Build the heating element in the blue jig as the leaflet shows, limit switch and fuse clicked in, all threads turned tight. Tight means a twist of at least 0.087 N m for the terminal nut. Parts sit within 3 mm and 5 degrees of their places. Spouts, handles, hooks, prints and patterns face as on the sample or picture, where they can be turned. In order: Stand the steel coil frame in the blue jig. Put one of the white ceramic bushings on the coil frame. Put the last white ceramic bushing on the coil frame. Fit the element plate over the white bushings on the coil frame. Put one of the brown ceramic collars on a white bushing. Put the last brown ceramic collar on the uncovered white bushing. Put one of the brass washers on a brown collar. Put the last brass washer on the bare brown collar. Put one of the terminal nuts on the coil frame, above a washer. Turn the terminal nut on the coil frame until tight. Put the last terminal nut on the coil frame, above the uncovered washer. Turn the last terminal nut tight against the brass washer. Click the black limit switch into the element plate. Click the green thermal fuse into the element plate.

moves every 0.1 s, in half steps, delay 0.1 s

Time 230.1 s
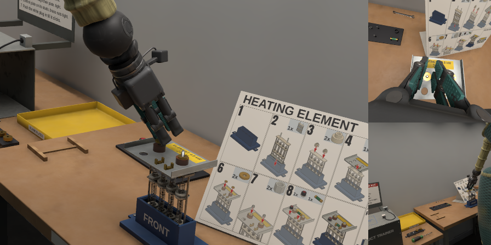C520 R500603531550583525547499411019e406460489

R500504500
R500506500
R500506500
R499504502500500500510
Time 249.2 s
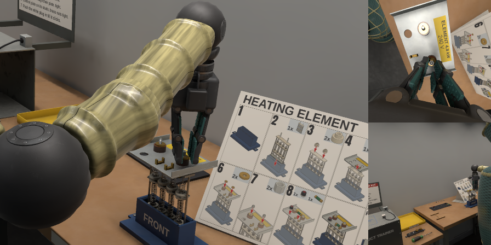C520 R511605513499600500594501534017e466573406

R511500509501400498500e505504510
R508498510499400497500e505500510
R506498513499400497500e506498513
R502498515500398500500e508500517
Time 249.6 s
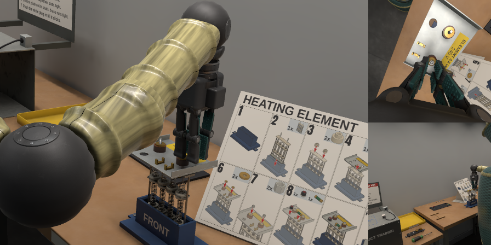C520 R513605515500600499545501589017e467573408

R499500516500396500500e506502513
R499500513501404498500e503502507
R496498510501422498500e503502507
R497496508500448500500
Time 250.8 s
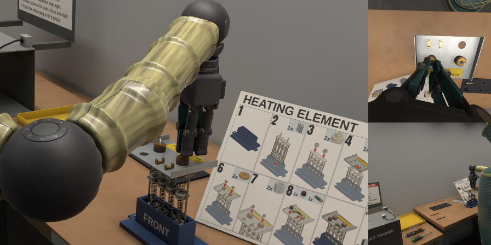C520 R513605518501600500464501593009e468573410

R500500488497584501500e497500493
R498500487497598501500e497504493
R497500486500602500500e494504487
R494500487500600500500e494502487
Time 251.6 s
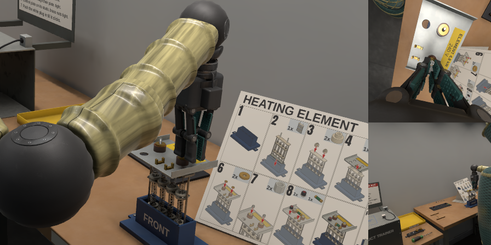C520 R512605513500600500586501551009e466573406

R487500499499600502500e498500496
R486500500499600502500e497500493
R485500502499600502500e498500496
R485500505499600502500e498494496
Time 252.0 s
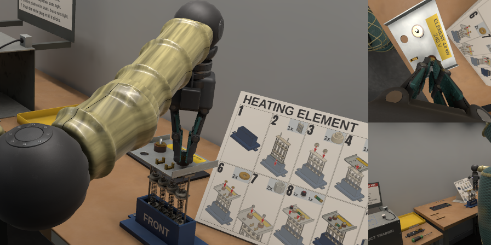C520 R509605513499600500598501478009e465573404

R489500507499600502500e500496500
R489500510499600502500e502502504
R491500511499600502500
R493500512500600500500
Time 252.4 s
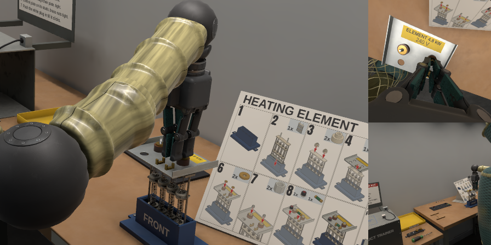C520 R506605514499600501556501417009e465572405

R496500514499600502500e505498510
R498500515499600502500e505502510
R500500514499602502500e506498513
R502500513500602500500e503498507
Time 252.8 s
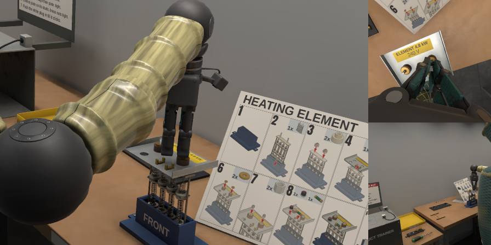C520 R506605517499600501494501400009e466572406

R506500513500602500500e506496513
R509500512499602502500e505496510
R511500509499604502500e506496513
R512500507500604500500e503498507
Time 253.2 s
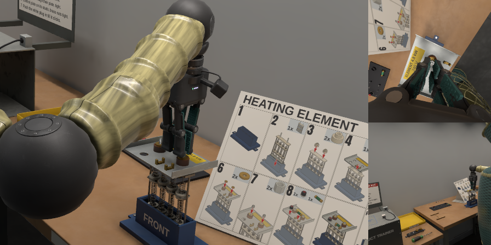C520 R507605520500600501426501433009e467571408

R511500505500596500500e503498507
R511500502500578500500e503498507
R506500501500552500500
R502500501500524500500
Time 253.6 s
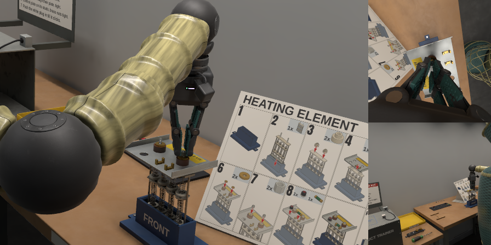C520 R510605521501600501400501501009e468570410

hold
hold
R499500502499500502510
R499500502500500500507
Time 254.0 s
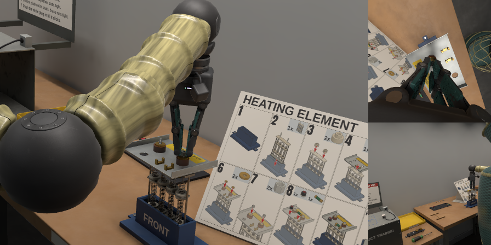C520 R510605521501600501400501507009e468570410

hold
hold
R498498499500496500500
R496498500500478500500
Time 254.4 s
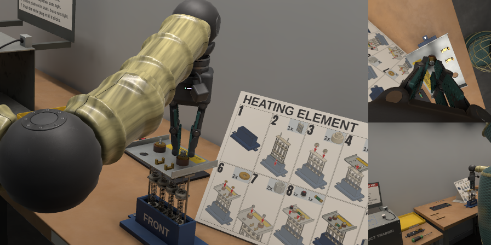C520 R510605521501600501400501507016e468570410

R493500500500454500500
R489500498498428499500
R486498496498406499500e496506491
R485498493500398500500e497510493
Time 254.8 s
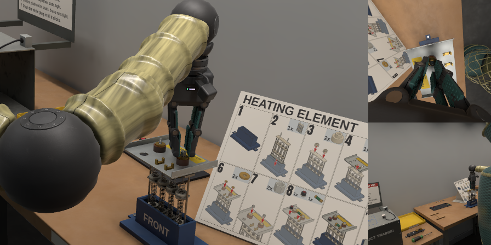C520 R508606520501600500406501466016e468570409

R488500493500398500500e494506487
R492498490501400498500e494506487
R493498489501400498500
R493500489500400500500
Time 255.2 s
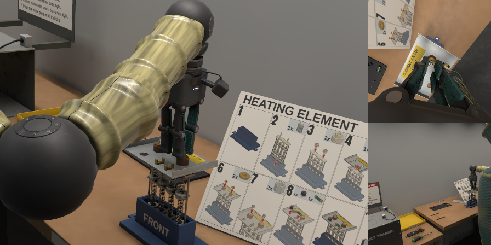C520 R506605518501600501456501410016e466571407

R496500488500400500500
R501498487500400500500e497506493
R504498486500400500500e497512493
R505500489500400500500
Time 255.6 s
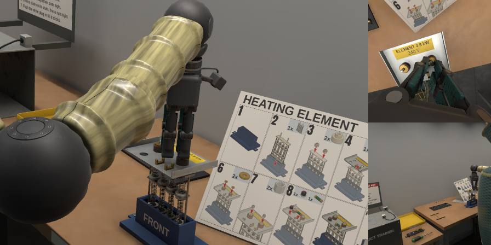C520 R506605515499600501530501405016e465572405

R508500491501398498500
R510498492501400498500
R510498495500400500500e502504504
R511500497500400500500e502510504
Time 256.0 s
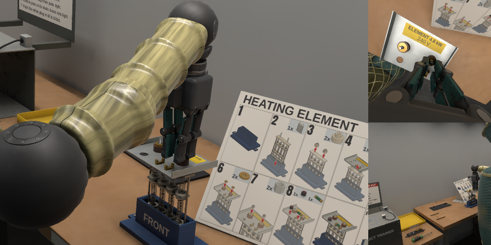C520 R508605513499600500587501451016e465572404

R514502500501400498500e503504507
R513500501501400498500e502502504
R511496505501398498500e505502510
R510498506500400500500e505502510
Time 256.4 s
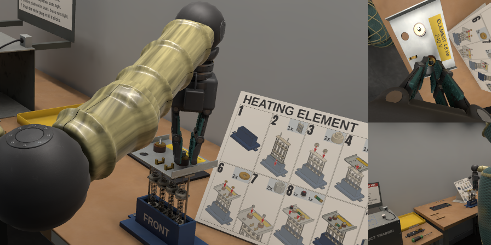C520 R511605513499600500597501525016e466573405

R511500509498400499500e505502510
R510500511501400498500e506498513
R506500513501400498500e505502510
R503498514501400498500e506500513
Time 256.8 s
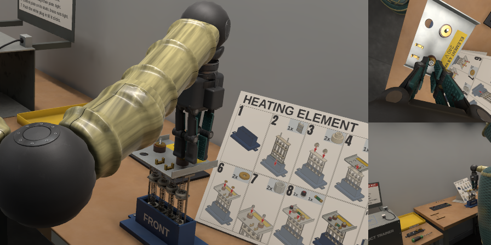C520 R513606514499600499561501579016e467573407

R500498514501398498500e505502510
R500498514501396498500
R497500512500410500500
R496500510498432499500
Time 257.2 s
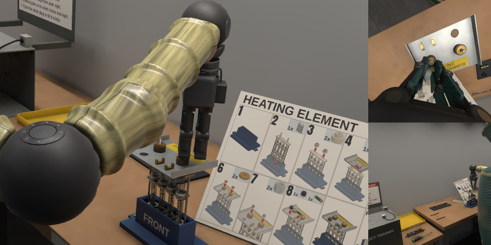C520 R514605517500600500480500598016e468573410

R496498507501460498500
R498498503500486500484
R500500500500498500500
hold
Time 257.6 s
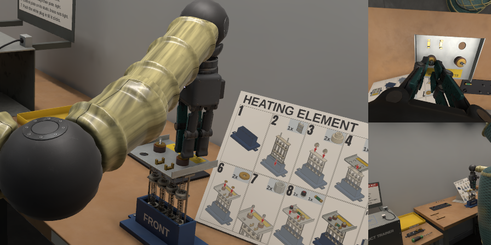C520 R513605518501600499456501590012e468573411

hold
R497500501500502500500
R499500497500520500500
R500500496500544500500e500506500
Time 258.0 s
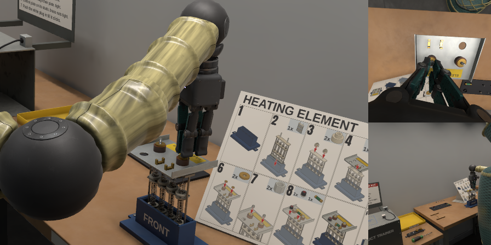C520 R513605518501600499458501591009e468573410

R501500491500570500500
R500500488499592502500
R498500487499602502500e496500491
R496500488499602502500e495504490
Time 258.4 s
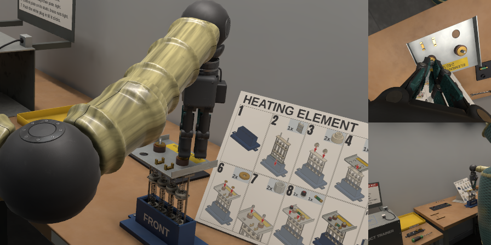C520 R514605516500600499515501599009e467573409

R493500489499600502500e495498490
R490500489497600501500e494500487
R489498491497600501500e495498490
R487498494499600502500e495496490
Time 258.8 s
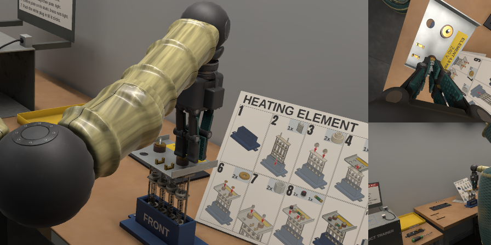C520 R512606513500600499579501561009e466573406

R486498496499600502500e497500493
R487498499499600502500e497502493
R486498500499600502500e498498496
R485500502500600500500e498498496
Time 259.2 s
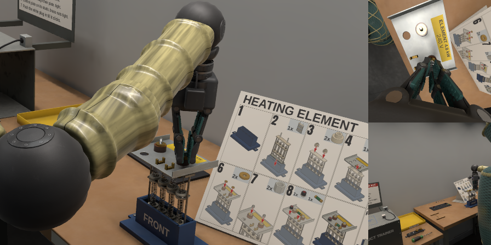C520 R510606513499600500600501491009e465573404

R485500505500602500500e498496496
R488498509499602502500e500496500
R491498511499600502500e502500504
R492498514499600502500e502500504
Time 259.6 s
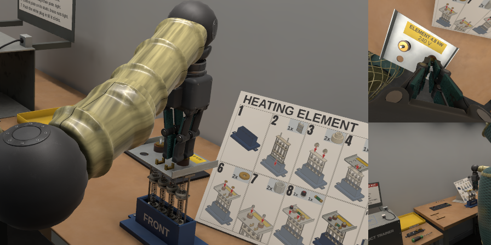C520 R507606514499600500565501424009e465572404

R493500512500600500500e503496507
R494500513500600500500e503496507
R499500513499600502500e505500510
R503500514499600502500e505498510
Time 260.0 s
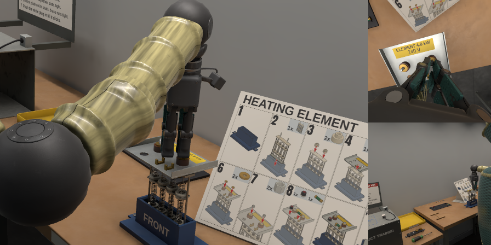C520 R505606517500600501496501400009e466572406

R505500515500600500500e505498510
R506500513500602500500e506496513
R508500510500602500500e506496513
R511500509499602502500e503496507
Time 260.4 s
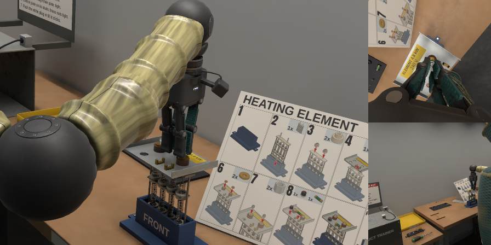C520 R507606519501600501428501431009e467571409

R512500507499604502500e503496507
R511500505500590500500e503498507
R509500501500570500500e503498507
R504500500500542500500
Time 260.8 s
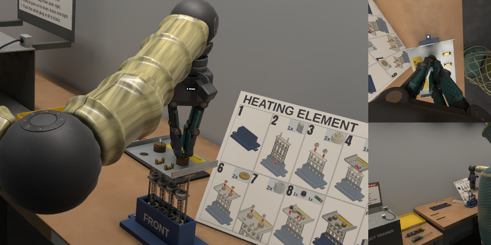C520 R509606521501600501400501494009e468570410

R502500501500518500500
hold
hold
R497500501500500500510
